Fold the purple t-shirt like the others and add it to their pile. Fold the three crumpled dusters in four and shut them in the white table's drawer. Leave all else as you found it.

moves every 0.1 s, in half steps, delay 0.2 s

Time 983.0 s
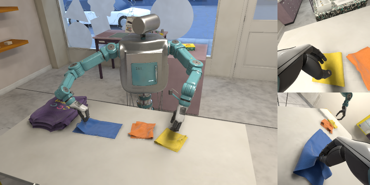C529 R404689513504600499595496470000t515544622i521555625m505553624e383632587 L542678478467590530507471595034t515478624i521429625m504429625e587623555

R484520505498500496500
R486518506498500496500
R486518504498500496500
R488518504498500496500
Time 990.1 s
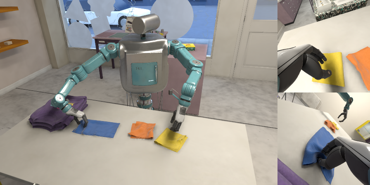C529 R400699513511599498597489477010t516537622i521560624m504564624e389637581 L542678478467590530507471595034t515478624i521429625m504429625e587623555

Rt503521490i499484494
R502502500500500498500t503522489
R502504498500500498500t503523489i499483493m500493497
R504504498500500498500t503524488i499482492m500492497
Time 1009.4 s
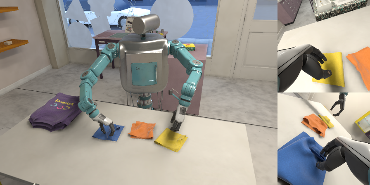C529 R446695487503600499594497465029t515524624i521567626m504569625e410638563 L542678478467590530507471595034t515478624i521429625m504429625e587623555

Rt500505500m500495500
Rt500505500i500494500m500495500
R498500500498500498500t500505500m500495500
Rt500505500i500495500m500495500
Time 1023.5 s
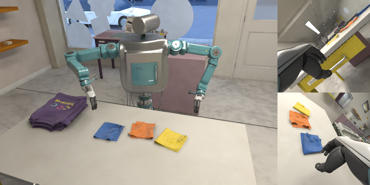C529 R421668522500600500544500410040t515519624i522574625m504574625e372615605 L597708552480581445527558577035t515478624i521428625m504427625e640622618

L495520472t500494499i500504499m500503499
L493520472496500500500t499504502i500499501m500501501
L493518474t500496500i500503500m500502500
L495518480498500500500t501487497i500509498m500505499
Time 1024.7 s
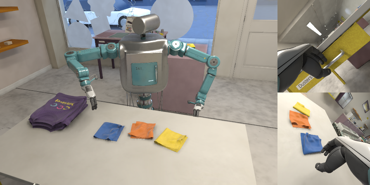C529 R421668522500600500544500410040t515519624i522574625m504574625e372615605 L594720539480579442526562574027t515474624i521432625m504432625e634634605

hold
hold
Lt500498500i500502500m500502500
Lt500495500i500504500m500504500
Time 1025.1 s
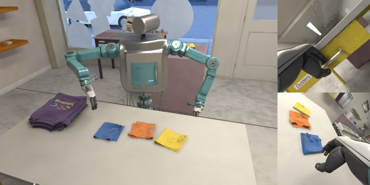C529 R421668522500600500544500410040t515519624i522574625m504574625e372615605 L593721538480579442526562574027t515474624i521432625m504433625e634635604

hold
Lt500496500i500504500m500504500
Lt500497500i500504500m500504500
Lt500497500i500504500m500504500
Lt500497500i500504500m500504500
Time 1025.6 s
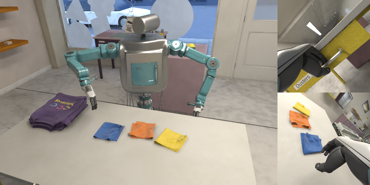C529 R421668522500600500544500410040t515519624i522574625m504574625e372615605 L593721538480579442526562574017t515469624i521437625m504437625e634635604

Lt500497500i500504500m500504500
Lt500497500i500504500m500504500
Lt500496500i500504500m500504500
Lt500496500i500505500m500504500
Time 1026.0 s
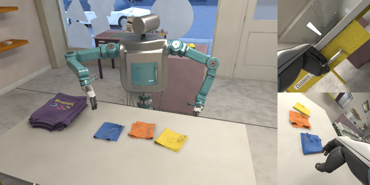C529 R421668522500600500544500410040t515519624i522574625m504574625e372615605 L593721538480579442526562574008t515465624i521442625m504443625e634635604

Lt500501500i500505500m500504500
Li500505500m500504500
Lt500492498i500504498m500501499
Lt502478492i499511495m500504497
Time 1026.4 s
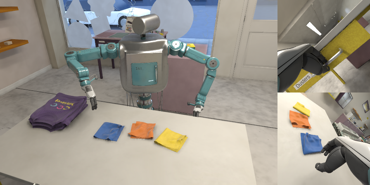C529 R421668522500600500544500410040t515519624i522574625m504574625e372615605 L593721538480579442526562574004t515465625i521446626m504446625e634635604

Lt504467485i498517490m501508495
Lt504467484i498519490m501509495
Li497520490m501510495
Lm500508496
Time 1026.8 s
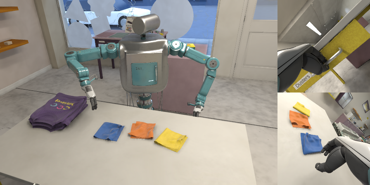C529 R421668522500600500544500410040t515519624i522574625m504574625e372615605 L593722538480579442526561575000t516459623i523448624m505449624e633636604

Lt504471485
Li497519490
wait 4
L504492508
L506492512
L505494516
L505492518
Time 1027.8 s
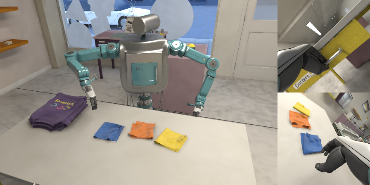C529 R421668522500600500544500410040t515519624i522574625m504574625e372615605 L593722538480579442526562574000t515459623i521449624m504450624e633636604

L507492520
L507492522
L509492526
L511494530
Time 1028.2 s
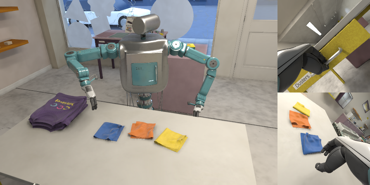C529 R421668522500600500544500410040t515519624i522574625m504574625e372615605 L594722541480579442526562574000t515459623i521449624m504450624e634635606

L513494534
L513492536e508486512
L513492536
L513492536
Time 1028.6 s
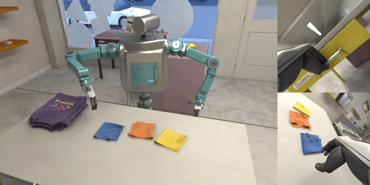C529 R421668522500600500544500410040t515519624i522574625m504574625e372615605 L596722547480579442526562574000t515459623i521449624m504450624e635634608

L513494536
L513494536
L513492538
L513492538e509490526
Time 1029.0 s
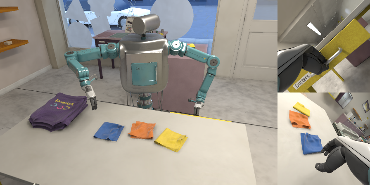C529 R421668522500600500544500410040t515519624i522574625m504574625e372615605 L598722553480579442526562574000t515459623i521449624m504450624e636633610

L513494536
L513492536
L513492536
L513494534
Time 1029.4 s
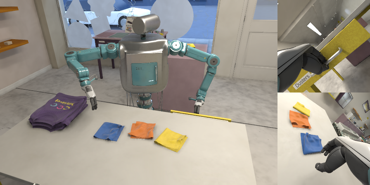C529 R421668522500600500544500410040t515519624i522574625m504574625e372615605 L601722560480579442526562574000t515459623i521449624m504450624e637632614

L509494524
L506492514
hold
hold
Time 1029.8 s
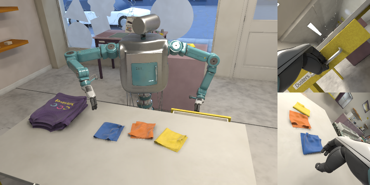C529 R421668522500600500544500410040t515519624i522574625m504574625e372615605 L603722565480579442526562574000t515459623i521449624m504450624e637632616

L507494518
L511494530
L513494538
L513494536
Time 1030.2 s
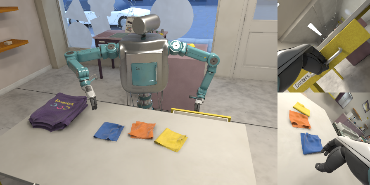C529 R421668522500600500544500410040t515519624i522574625m504574625e372615605 L603722567479579442526562574000t515459623i521449624m504450624e638632617

L513494536
L513494536
L513496538
L515496539
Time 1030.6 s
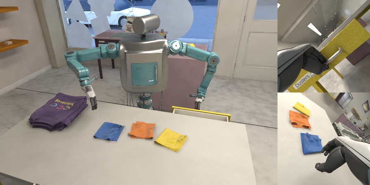C529 R421668522500600500544500410040t515519624i522574625m504574625e372615605 L605722572480579442526562574000t515459623i521449624m504450624e638631618

L515496539
L513496536
L509496524
hold
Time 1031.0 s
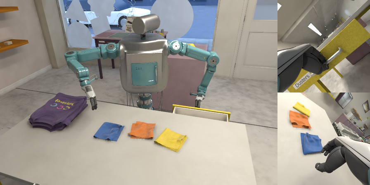C529 R421668522500600500544500410040t515519624i522574625m504574625e372615605 L608722580479579442526562574000t515459623i521449624m504450624e638631620

hold
hold
L506494514
L509494524
L511494530
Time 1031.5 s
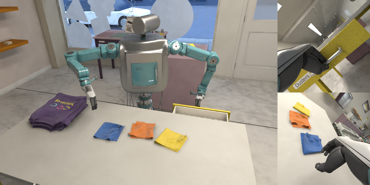C529 R421668522500600500544500410040t515519624i522574625m504574625e372615605 L608722582479579442526562574000t515459623i521449624m504450624e638631620

L511494528
L511496528
L509494526
L507494520
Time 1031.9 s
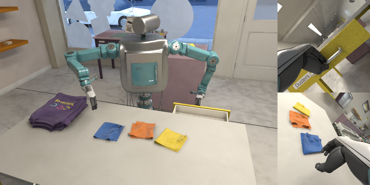C529 R421668522500600500544500410040t515519624i522574625m504574625e372615605 L610722586479579442526562574000t516459623i521449624m504450624e638632621

hold
hold
hold
L506494514
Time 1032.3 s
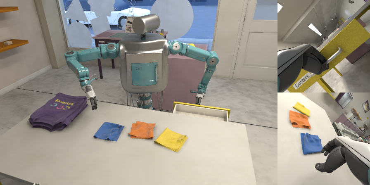C529 R421668522500600500544500410040t515519624i522574625m504574625e372615605 L611722589480579442526562574000t516459623i521449624m504450624e638632622

L507494522
L509494526i498520489m501506496
L509496526
L509496526
L509494524
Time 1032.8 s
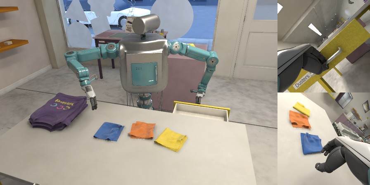C529 R421668522500600500544500410040t515519624i522574625m504574625e372615605 L612722592480579442526562574000t515459623i521449624m505450624e638633623

Le502496510
L504494510
hold
hold
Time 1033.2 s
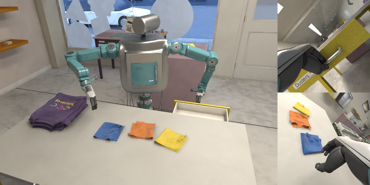C529 R421668522500600500544500410040t515519624i522574625m504574625e372615605 L613722595480579442526562574000t515459623i520449624m505450623e638633624

L506494514
L509494522502500498500
L511494526504500498500
L509494526
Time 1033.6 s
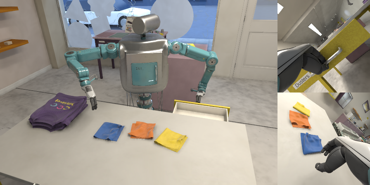C529 R421668522500600500544500410040t515519624i522574625m504574625e372615605 L614722597480579442526561575000t515459623i520449624m505450623e638633624

L507494518
hold
hold
L506494514
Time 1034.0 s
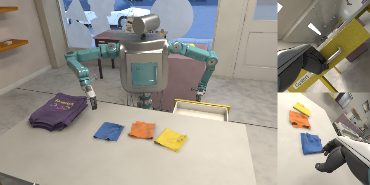C529 R421668522500600500544500410040t515519624i522574625m504574625e372615605 L614722599480580443526561575000t515459623i520449624m505450623e638633625

L509494522
L509494526
L509494524
hold
L506494510
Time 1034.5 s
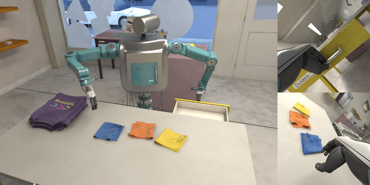C529 R421668522500600500544500410040t515519624i522574625m504574625e372615605 L616722602480580443526561575000t515459623i520449624m505450623e637634625

hold
hold
L502496504t503478490i499515493m499504498
L502496502t501492497i500505498m500502499
Lt500501500i499500500m500499500
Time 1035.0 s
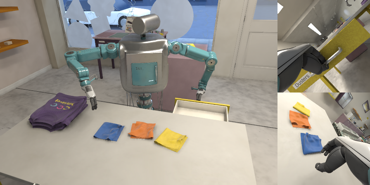C529 R421668522500600500544500410040t515519624i522574625m504574625e372615605 L616722603480579443526561575000t515459623i521449624m505450623e637634626

Lt499501500i497499500m500498500
Lt500501500i499498500m500498500
Lt500501499i499498499m501498499
Lt500505500i500494500m501493500
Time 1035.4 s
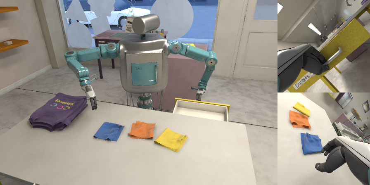C529 R421668522500600500544500410040t515519624i522574625m504574625e372615605 L616722603480580443526561575000t516462624i521447625m505448624e638633626

Lt500513500i500486500m500488500
L500498502t500513501i501486501m500485501
L500496502t500508501i501492501m499490501
L502490506502500500500m499496501
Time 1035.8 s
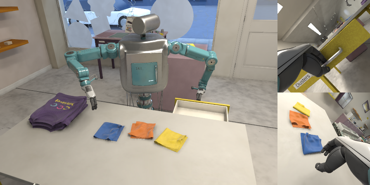C529 R421668522500600500544500410040t515519624i522574625m504574625e372615605 L616722604480580443526560575022t516472624i521435625m506436624e638633626

L502484510
L504480512504500498500
L504478512
L506474512
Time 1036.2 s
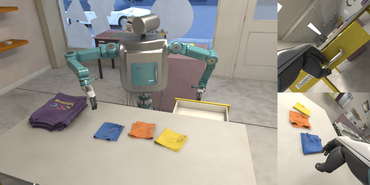C529 R421668522500600500544500410040t515519624i522574625m504574625e372615605 L617719605481581445526559576028t516475625i521432626m505432625e639629627

L504472508504500500500t500501500i500498500m499499500
L502464504510500498500
L500456498512500494500t500502500i500497500m500498500
L498450494514500494500m500498500
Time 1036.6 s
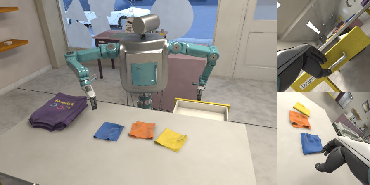C529 R421668522500600500544500410040t515519624i522574625m504574625e372615605 L617714607481583447527556578029t516475625i521432626m504432625e640624628

L498446492514500496500t500503500i500498500m500497500
L498446492514502496500i500498500
L496452492512502496500
L498470496
